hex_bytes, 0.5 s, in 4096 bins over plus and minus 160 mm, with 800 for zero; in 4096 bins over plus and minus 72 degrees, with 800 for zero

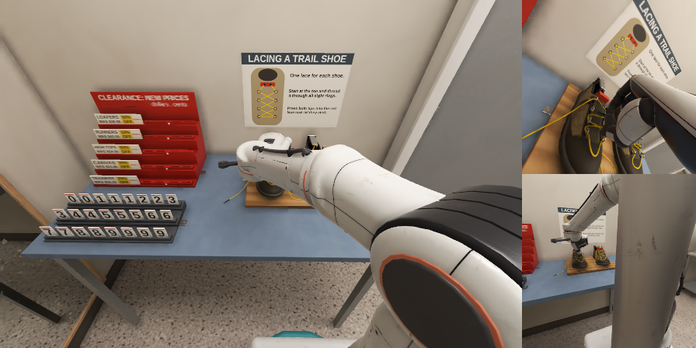R 45 466 640, 23 89 40, 15 -44 88, 0, tips 24 58 155, 27 75 157, 10 64 89, -14 61 80, -31 59 72. Base. Camera 587, 0 63 78, 100 0 0

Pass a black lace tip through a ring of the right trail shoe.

85189D8D07EA8067F4FFF800800800800800800800800800800800800800800800800800800
